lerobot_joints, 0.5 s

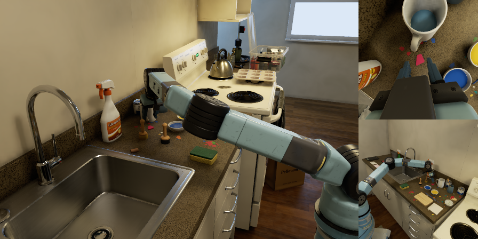R joints 111 -68 98 74 71 67 -9, 892 445 978, 37 4 -93, 9 -100 0, 45. Camera -332 780 1507, 85 -34 -40, -37 -93 -1
{"j1.pos": 110.8, "j2.pos": -68.4, "j3.pos": 97.6, "j4.pos": 73.8, "j5.pos": 70.6, "j6.pos": 67.3, "j7.pos": -8.7, "grip.pos": 47}

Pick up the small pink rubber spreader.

{"j1.pos": 112.5, "j2.pos": -71.1, "j3.pos": 99.9, "j4.pos": 72.9, "j5.pos": 72.4, "j6.pos": 64.6, "j7.pos": -8.8, "grip.pos": 47}
